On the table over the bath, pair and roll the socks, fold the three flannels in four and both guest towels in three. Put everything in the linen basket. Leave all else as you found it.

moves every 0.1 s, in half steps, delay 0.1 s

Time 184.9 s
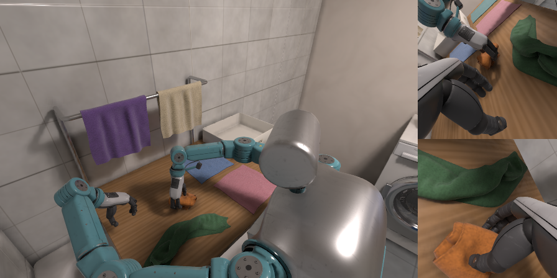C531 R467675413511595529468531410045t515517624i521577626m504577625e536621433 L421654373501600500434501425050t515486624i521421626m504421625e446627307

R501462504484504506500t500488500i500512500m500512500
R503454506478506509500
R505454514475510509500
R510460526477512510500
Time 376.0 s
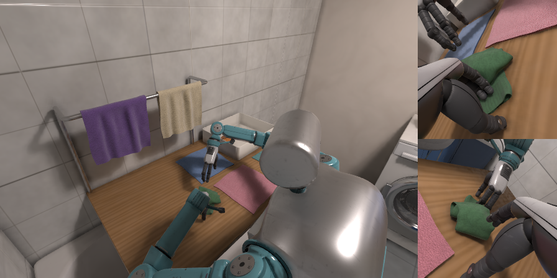C531 R500665447497600494461493408096t515490624i521602625m504604626e576631462 L492683404500600505501505400041t515485625i521429626m504429626e456653316

L500506506i500506500m500506500
L500508506t500494500i500506500m500506500
L498508507503500500500t500493500i500506500m500506500
L498508507i500507500m500506500
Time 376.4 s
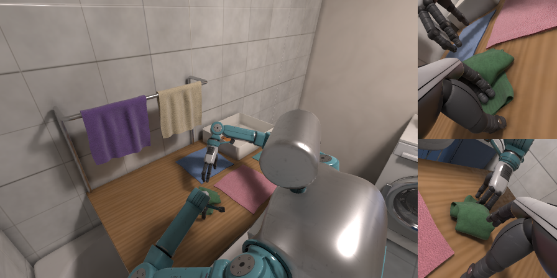C531 R500665447497600494461493408096t515490624i521602625m504604626e576631462 L492683405500600506500506400033t515484625i521436626m504437626e457653316

L500508508t500491500i500507500m500506500
L501508507503500500500t500490499i500507499m500506499
L500508506t500490499i500507499m500506499
L500508506504500499500t501490499i500506500m500505500
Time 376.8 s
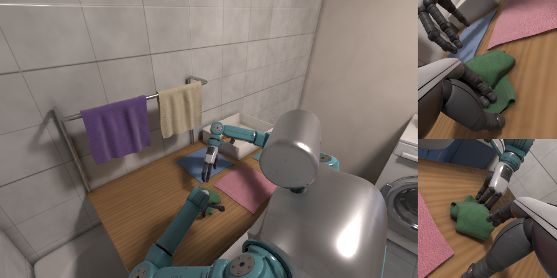C531 R500665447497600494461493408096t515490624i521602625m504604626e576631462 L492683406499600506500506400019t514479625i521445625m504444625e457654317

L498508507t501492499i500505500m500505500
L498508507t501492500i500506499m500505500
L498506507t500492500i500505499m500505500
L500506506503498500500t500492500m500505500
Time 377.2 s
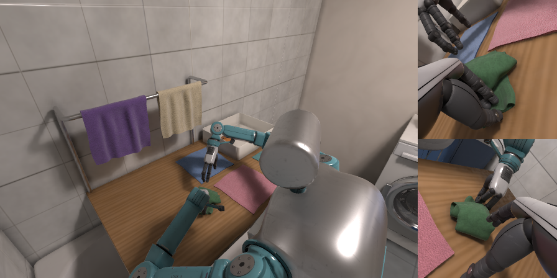C531 R500665447497600494461493408096t515490624i521602625m504604626e576631462 L492683407500600507500507400006t515472625i521452625m504450625e457654318

Lt500491499
Lt500491500
Lt500492500
Lt500492500
